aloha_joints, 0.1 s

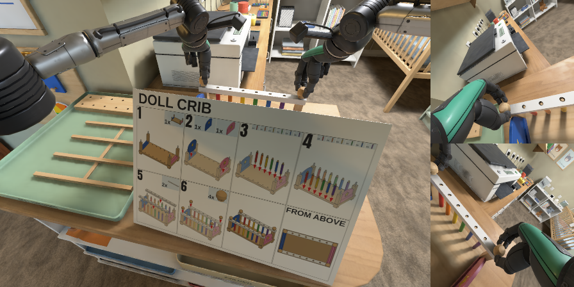R joints 117 30 -108 74 85 -53 37, 690 -114 161, -1 0 -100, 98 20 -1, 20, tips 15 30 124, 24 65 125, 6 65 125, -9 41 58, -21 41 52. L joints 105 29 -90 66 62 -70 55, 721 171 164, 1 1 -100, -97 -23 -1, 19, tips 17 -30 124, 24 -63 125, 6 -66 125, -9 -40 58, -21 -40 52. Torso joints 187. Base. Head 11 34. Camera 171 17 453, 68 16 -71, 19 -98 -4
[1.838, 0.499, -1.567, 1.148, 1.086, -1.224, 0.953, 0.20, 0.017, -0.030, 0.124, 0.024, -0.063, 0.125, 0.006, -0.066, 0.125, -0.009, -0.040, 0.058, -0.021, -0.040, 0.052, 2.042, 0.522, -1.891, 1.283, 1.490, -0.926, 0.643, 0.21, 0.015, 0.030, 0.124, 0.024, 0.065, 0.125, 0.006, 0.065, 0.125, -0.009, 0.041, 0.058, -0.021, 0.041, 0.052, 0.187, 0.000, 0.000, 0.000, 0.199, 0.599]

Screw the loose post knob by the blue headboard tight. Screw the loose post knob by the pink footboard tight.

[1.781, 0.575, -1.467, 1.124, 1.303, -1.057, 0.378, 0.04, 0.014, -0.042, 0.121, 0.023, -0.061, 0.124, 0.006, -0.058, 0.122, -0.010, -0.041, 0.057, -0.021, -0.040, 0.052, 2.087, 0.398, -1.963, 1.252, 1.348, -1.138, 1.195, 0.06, 0.017, 0.043, 0.120, 0.023, 0.058, 0.123, 0.005, 0.058, 0.123, -0.010, 0.042, 0.057, -0.021, 0.041, 0.052, 0.186, 0.000, 0.000, 0.000, 0.199, 0.599]
